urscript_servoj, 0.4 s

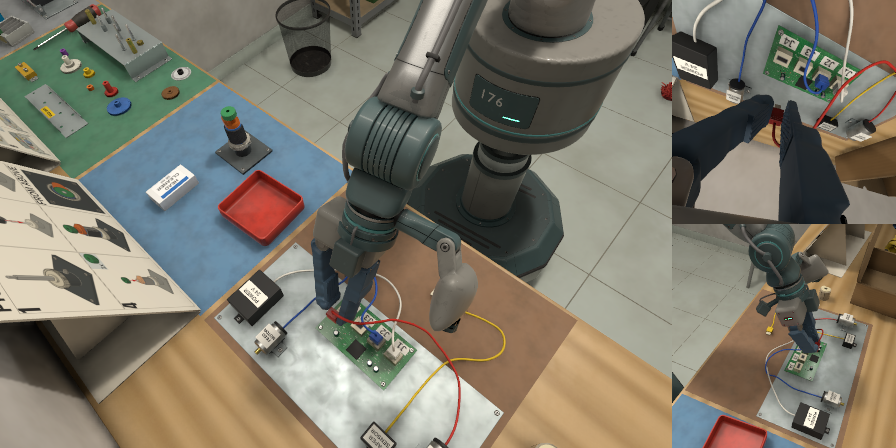R joints -5 45 83 -4 25 5, 775 55 101, 44 1 -90, -5 100 -2, 14. Torso joints 145. Camera 919 219 650, -37 -39 -84, -62 78 -9
servoj([-0.0844, 0.7921, 1.4507, -0.0759, 0.4397, 0.0920])
rq_move(215)
set_torso([0.145])

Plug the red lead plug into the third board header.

servoj([-0.0715, 0.8617, 1.4619, -0.0369, 0.3241, 0.1130])
rq_move(254)
